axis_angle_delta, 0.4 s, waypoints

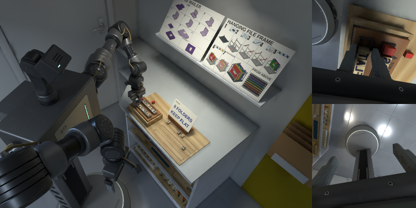R 371 -110 433, 0 0 -100, 0 -100 0, 110. L 161 544 88, 0 0 -100, 54 84 0, 31. Camera 597 -426 1223, -20 65 -73, 94 33 3

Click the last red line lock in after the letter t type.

right position: 0.0 0.0 0.1; rotation: 0.04 0.00 -1.00 0.6
left position: 0.5 0.8 3.3; rotation: 0.11 0.99 -0.03 0.1
